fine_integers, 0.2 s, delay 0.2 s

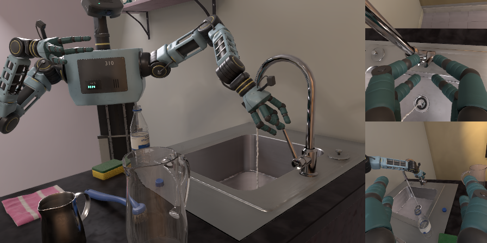R 398 -5 1322, 38 92 -7, 89 -39 -25, 112, tips 19 -66 131, 19 66 131, -19 66 131, -19 -66 131. L 537 602 1070, 34 58 -74, 71 -67 -21, 19, tips 19 18 131, 19 -17 131, -19 -17 131, -19 17 131. Camera 1386 318 1306, -97 0 -24, 2 100 -6
39785,-453,132175,-16231,-8087,-12748,11170,1857,-6584,13116,1857,6568,13122,-1857,6568,13122,-1857,-6568,13122,53703,60234,106992,-24032,-9223,-7707,1909,1861,1822,13074,1857,-1707,13068,-1857,-1694,13084,-1857,1697,13084

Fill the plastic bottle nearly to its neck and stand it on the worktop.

39573,-458,132234,-16218,-8089,-12766,11170,1857,-6583,13117,1857,6567,13123,-1857,6567,13123,-1857,-6567,13123,48886,52344,109829,-26584,-5361,-10466,8452,1855,5067,13118,1857,-5059,13102,-1857,-5056,13115,-1857,5059,13115
